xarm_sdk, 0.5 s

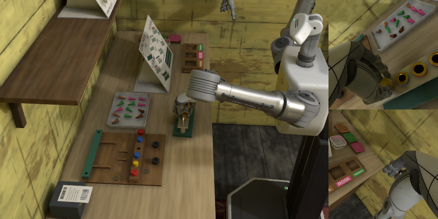R 347 -610 332, 0 0 -100, 42 -91 0, 104, tips 9 -10 133, 25 112 135, 7 113 135, -11 113 131. L 530 -5 91, 1 2 -100, -100 -5 -1, 14, tips 16 -34 134, 26 -64 135, 7 -64 135, -11 -47 60. Base. Camera 447 1370 1189, 10 -78 -61, -99 -12 0
right.set_servo_cartesian([346.8, -609.7, 331.6, 180.0, -0.1, 24.9])
right.set_gripper_position(850)
right.move_thumb(8.8, -9.9, 133.1)
right.move_index(24.9, 112.2, 134.9)
right.move_middle(6.5, 112.7, 135.3)
right.move_ring(-11.4, 113.1, 131.3)
left.set_servo_cartesian([529.7, -4.5, 90.8, -179.2, 1.1, -87.3])
left.set_gripper_position(116)
left.move_thumb(15.8, -33.6, 134.0)
left.move_index(26.0, -64.0, 135.1)
left.move_middle(6.6, -63.8, 134.9)
left.move_ring(-10.7, -46.8, 60.2)
base.move(0.0, 0.0, 0.0)

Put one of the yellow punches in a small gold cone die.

right.set_servo_cartesian([346.9, -609.5, 331.7, 180.0, -0.1, 24.9])
left.set_servo_cartesian([530.5, -4.1, 103.4, -179.2, 1.1, -87.3])
left.set_gripper_position(157)
left.move_thumb(15.5, -30.3, 133.8)
left.move_index(25.3, -67.9, 135.2)
left.move_middle(6.9, -67.2, 135.1)
left.move_ring(-10.7, -46.1, 60.6)
base.move(0.0, -0.1, 0.0)
